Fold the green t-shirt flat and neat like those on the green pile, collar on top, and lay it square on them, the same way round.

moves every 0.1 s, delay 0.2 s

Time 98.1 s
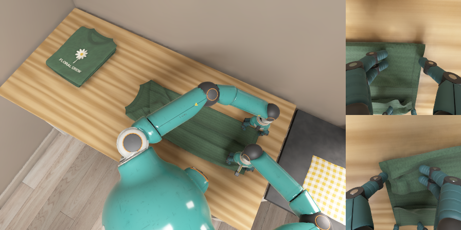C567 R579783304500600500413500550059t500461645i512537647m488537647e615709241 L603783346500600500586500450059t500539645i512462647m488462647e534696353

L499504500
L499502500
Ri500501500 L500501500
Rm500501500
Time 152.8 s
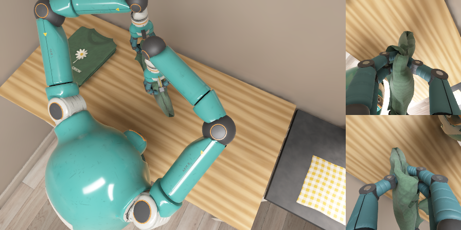C567 R487698362500600500405500467006t500489644i512512645m488512645e532657306 L471697409500600500595500532007t500511643i512486645m488487645e397650406

R491500515500496500500 L484500513500496500500
R490500515500497500500 L485500514500497500500
R490500514500498500500 L487500514500498501500
R493500509 L492500509
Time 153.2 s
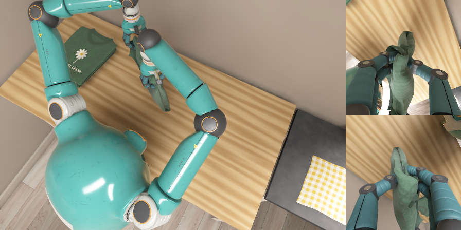C567 R483698369500600499408499462006t500489644i512512645m488512645e527658312 L464698414500600500592500538007t500511643i512486645m488488645e390653406

L498500503500499500500
hold
hold
hold
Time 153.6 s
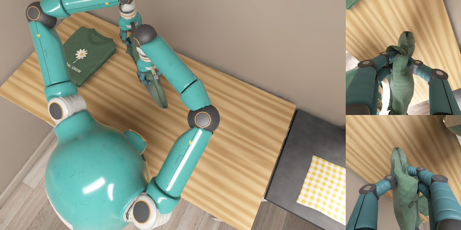C567 R481698372500600499408500461006t500489644i512512645m488512645e524658314 L462698417500600500592500539007t500511643i512486645m488488645e389654407

hold
hold
hold
hold
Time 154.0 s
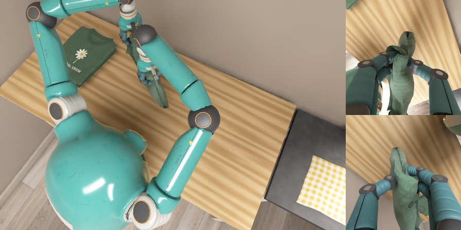C567 R481698371500600499408500461006t500489644i512512645m488512645e524658313 L462698417500600500592500539007t500511643i512486645m488488645e389654407

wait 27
B500501502
B500505505
B499509510
B499514515
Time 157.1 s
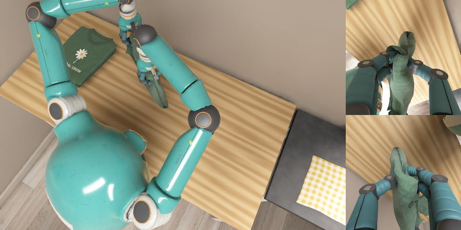C567 R480698372500600500408499460006t500489644i512512645m488512645e523658315 L461698417500600500592500540007t500511643i512486645m488488645e388654407

B499518520
B499521524
B498525528
B497528531
